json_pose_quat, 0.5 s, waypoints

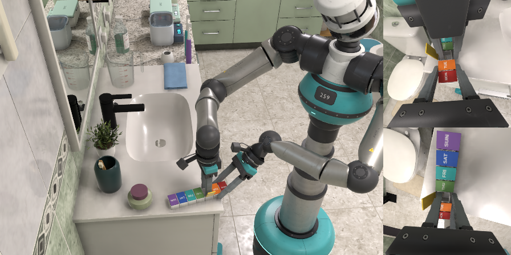R 452 -170 896, 0 0 -100, -52 -85 0, 25. L 423 -143 892, 61 -36 -70, -52 -85 -1, 41. Camera 1097 319 1868, -57 -49 -66, -65 76 0
{"right": {"position": [0.452, -0.170, 0.896], "rotation": [0.001, -0.962, 0.272, 0.001], "gripper": 0.025}, "left": {"position": [0.423, -0.143, 0.892], "rotation": [0.099, 0.888, -0.254, 0.372], "gripper": 0.041}}

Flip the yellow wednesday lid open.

{"right": {"position": [0.447, -0.178, 0.895], "rotation": [0.000, -0.962, 0.272, 0.002]}, "left": {"position": [0.423, -0.142, 0.887], "rotation": [0.098, 0.891, -0.254, 0.363], "gripper": 0.031}}
